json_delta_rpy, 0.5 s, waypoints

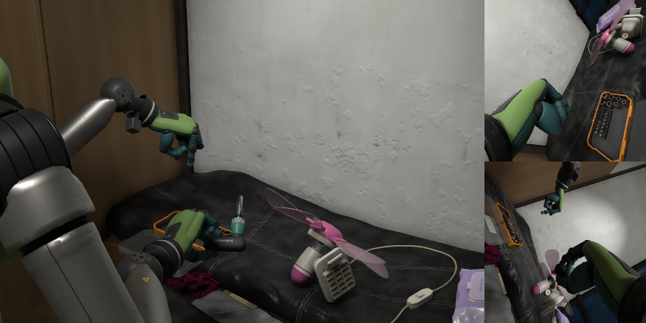R 460 -60 898, 82 -2 -57, 46 62 64, 19, tips 17 29 124, 23 63 126, 6 62 125, -10 41 57, -20 38 53. L 621 219 917, 24 0 -97, -83 51 -21, 0, tips 21 -44 80, 18 -47 124, 6 -44 74, -10 -40 66, -22 -39 60. Camera -258 -984 1590, 59 69 -41, 75 -66 -1

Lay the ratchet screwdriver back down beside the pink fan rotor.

{"right": {"position": {"x": 59.5, "y": 51.3, "z": -47.8}, "rotation": {"roll": -10.3, "pitch": 18.3, "yaw": 4.4}, "grip": 0.04, "thumb": {"thumb_x": 1.1, "thumb_y": 25.9, "thumb_z": -9.6}, "index": {"index_x": -1.6, "index_y": -14.5, "index_z": -5.5}, "middle": {"middle_x": -0.4, "middle_y": -11.7, "middle_z": -5.4}, "ring": {"ring_x": -0.3, "ring_y": 0.3, "ring_z": -0.7}, "little": {"little_x": 0.9, "little_y": 0.0, "little_z": 0.5}}, "left": {"position": {"x": -1.1, "y": -1.7, "z": 6.5}, "rotation": {"roll": -0.1, "pitch": 0.1, "yaw": -0.1}, "thumb": {"thumb_x": 0.7, "thumb_y": -1.1, "thumb_z": 1.1}, "index": {"index_x": 0.1, "index_y": 0.7, "index_z": 0.0}, "middle": {"middle_x": 0.0, "middle_y": 0.0, "middle_z": -0.1}, "ring": {"ring_x": -0.2, "ring_y": 0.7, "ring_z": 0.3}, "little": {"little_x": -0.4, "little_y": -0.2, "little_z": 0.1}}}
